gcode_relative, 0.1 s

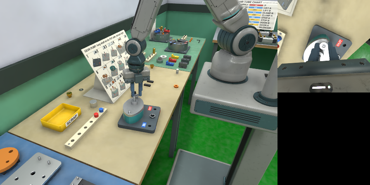R 420 164 93, 0 0 -100, -78 -62 0, 23. Base. Camera 113 831 550, 35 -78 -52, -91 -40 0

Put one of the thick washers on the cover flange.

G91 G1 X0.2 Y-0.4 Z-2.3 A0.0 B0.0 C0.0 S14.6
